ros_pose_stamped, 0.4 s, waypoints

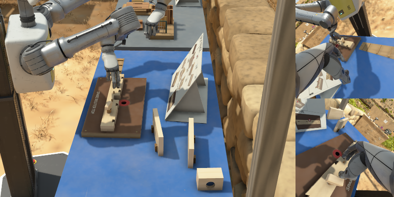R 418 -34 878, 1 0 -100, 0 -100 0, 49, tips 14 21 134, 26 86 135, 7 86 135, -11 44 71. L 662 241 973, 0 0 -100, 71 71 0, 19, tips 16 -25 122, 17 -76 124, 7 -47 80, -11 -44 71. Camera 227 -1806 1923, 16 82 -54, 98 -20 -1
right_pose: {position: {x: 0.4177, y: -0.0336, z: 0.8781}, orientation: {x: 1.000, y: -0.001, z: 0.003, w: 0.000}}
right_gripper: {position: 0.0492}
right_thumb: {thumb_x: 0.0136, thumb_y: 0.0206, thumb_z: 0.1343}
right_index: {index_x: 0.0260, index_y: 0.0860, index_z: 0.1352}
right_middle: {middle_x: 0.0066, middle_y: 0.0862, middle_z: 0.1352}
right_ring: {ring_x: -0.0107, ring_y: 0.0435, ring_z: 0.0713}
left_pose: {position: {x: 0.6625, y: 0.2409, z: 0.9731}, orientation: {x: -0.381, y: -0.924, z: 0.002, w: 0.001}}
left_gripper: {position: 0.0195}
left_thumb: {thumb_x: 0.0156, thumb_y: -0.0255, thumb_z: 0.1222}
left_index: {index_x: 0.0174, index_y: -0.0755, index_z: 0.1236}
left_middle: {middle_x: 0.0069, middle_y: -0.0468, middle_z: 0.0799}
left_ring: {ring_x: -0.0109, ring_y: -0.0438, ring_z: 0.0708}

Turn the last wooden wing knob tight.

right_pose: {position: {x: 0.4136, y: 0.0045, z: 0.8770}, orientation: {x: 1.000, y: 0.005, z: 0.002, w: 0.001}}
right_gripper: {position: 0.0544}
right_thumb: {thumb_x: 0.0127, thumb_y: 0.0149, thumb_z: 0.1341}
right_index: {index_x: 0.0260, index_y: 0.0858, index_z: 0.1352}
right_middle: {middle_x: 0.0064, middle_y: 0.0868, middle_z: 0.1353}
right_ring: {ring_x: -0.0107, ring_y: 0.0435, ring_z: 0.0714}
left_pose: {position: {x: 0.6625, y: 0.2417, z: 0.9728}, orientation: {x: -0.381, y: -0.925, z: 0.002, w: 0.001}}
left_thumb: {thumb_x: 0.0158, thumb_y: -0.0256, thumb_z: 0.1220}
left_index: {index_x: 0.0173, index_y: -0.0759, index_z: 0.1235}
left_middle: {middle_x: 0.0069, middle_y: -0.0472, middle_z: 0.0795}
left_ring: {ring_x: -0.0108, ring_y: -0.0438, ring_z: 0.0709}
